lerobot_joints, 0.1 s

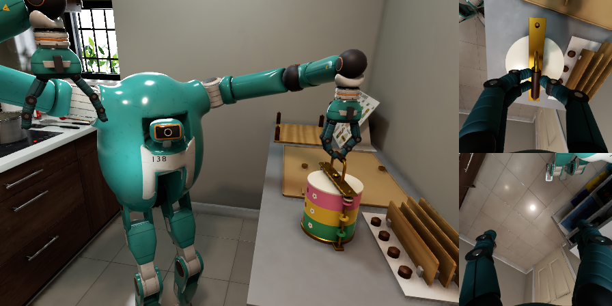R joints 109 95 -56 119 128 -113 -31, 288 -301 357, 0 0 -100, 0 100 0, 126, tips 0 -75 146, 12 74 147, -12 74 147. L joints 100 63 -71 66 -82 101 82, 564 319 246, 3 0 -100, 56 83 2, 10, tips 0 14 145, 12 -13 146, -12 -12 147. Torso joints 481. Base. Camera 992 -353 519, -76 54 -36, 57 82 3
{"right_j1.pos": 108.8, "right_j2.pos": 95.1, "right_j3.pos": -55.9, "right_j4.pos": 118.9, "right_j5.pos": 128.5, "right_j6.pos": -112.6, "right_j7.pos": -31.1, "right_grip.pos": 100, "right_thumb_x.pos": 0.0, "right_thumb_y.pos": -74.9, "right_thumb_z.pos": 145.6, "right_index_x.pos": 11.5, "right_index_y.pos": 73.6, "right_index_z.pos": 146.7, "right_middle_x.pos": -11.5, "right_middle_y.pos": 73.6, "right_middle_z.pos": 146.7, "left_j1.pos": 100.4, "left_j2.pos": 62.6, "left_j3.pos": -71.4, "left_j4.pos": 65.8, "left_j5.pos": -81.9, "left_j6.pos": 100.8, "left_j7.pos": 82.4, "left_grip.pos": 8, "left_thumb_x.pos": 0.0, "left_thumb_y.pos": 14.2, "left_thumb_z.pos": 145.0, "left_index_x.pos": 11.5, "left_index_y.pos": -12.7, "left_index_z.pos": 146.4, "left_middle_x.pos": -11.5, "left_middle_y.pos": -12.4, "left_middle_z.pos": 146.6, "t1.pos": 481.4, "forward.pos": 0.0, "left.pos": 0.0, "turn_left.pos": 0.0}

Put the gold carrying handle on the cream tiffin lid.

{"right_j1.pos": 108.7, "right_j2.pos": 95.1, "right_j3.pos": -55.9, "right_j4.pos": 118.9, "right_j5.pos": 128.5, "right_j6.pos": -112.5, "right_j7.pos": -31.1, "right_grip.pos": 100, "right_thumb_x.pos": 0.0, "right_thumb_y.pos": -74.9, "right_thumb_z.pos": 145.6, "right_index_x.pos": 11.5, "right_index_y.pos": 73.6, "right_index_z.pos": 146.8, "right_middle_x.pos": -11.5, "right_middle_y.pos": 73.6, "right_middle_z.pos": 146.8, "left_j1.pos": 99.5, "left_j2.pos": 62.7, "left_j3.pos": -71.3, "left_j4.pos": 66.3, "left_j5.pos": -81.9, "left_j6.pos": 99.9, "left_j7.pos": 82.3, "left_grip.pos": 0, "left_thumb_x.pos": 0.0, "left_thumb_y.pos": -6.6, "left_thumb_z.pos": 135.1, "left_index_x.pos": 11.5, "left_index_y.pos": 2.6, "left_index_z.pos": 139.1, "left_middle_x.pos": -11.5, "left_middle_y.pos": 3.9, "left_middle_z.pos": 139.2, "t1.pos": 481.4, "forward.pos": 0.0, "left.pos": 0.0, "turn_left.pos": 0.0}
